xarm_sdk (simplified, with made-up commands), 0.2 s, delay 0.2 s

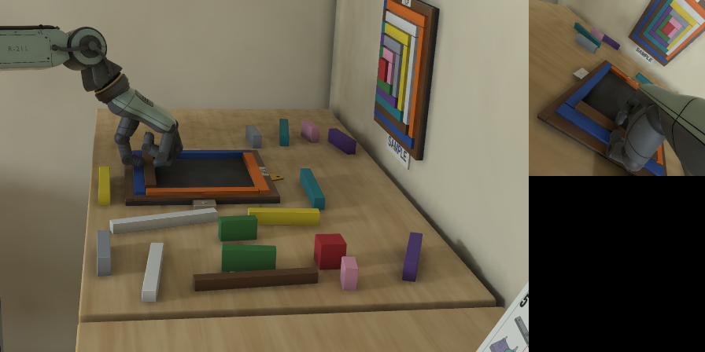R 201 276 11, -3 1 -100, 69 72 -1, 6, tips 22 37 129, 24 70 131, 8 54 75, -14 52 67. Base. Camera 1295 -821 542, -57 75 -33, 79 61 5
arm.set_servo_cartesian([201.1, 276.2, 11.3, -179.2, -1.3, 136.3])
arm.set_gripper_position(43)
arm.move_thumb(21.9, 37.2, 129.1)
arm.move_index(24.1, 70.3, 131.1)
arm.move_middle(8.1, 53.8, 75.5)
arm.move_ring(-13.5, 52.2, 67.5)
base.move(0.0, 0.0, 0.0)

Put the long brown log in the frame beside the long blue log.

arm.set_servo_cartesian([201.5, 275.7, 19.4, -179.1, -1.2, 136.3])
arm.set_gripper_position(65)
arm.move_thumb(21.9, 35.2, 129.0)
arm.move_index(24.0, 72.3, 131.1)
arm.move_middle(8.1, 53.8, 75.4)
arm.move_ring(-13.5, 52.3, 67.5)
